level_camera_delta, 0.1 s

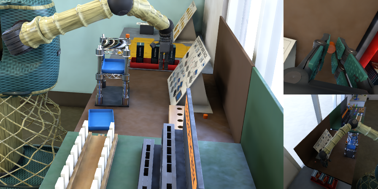R 157 694 2161, 1 100 0, 3 0 100, 15. Base. Camera 753, 2 38 93, 100 -5 0

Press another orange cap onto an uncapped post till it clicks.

R482467465500500500485 B500500500
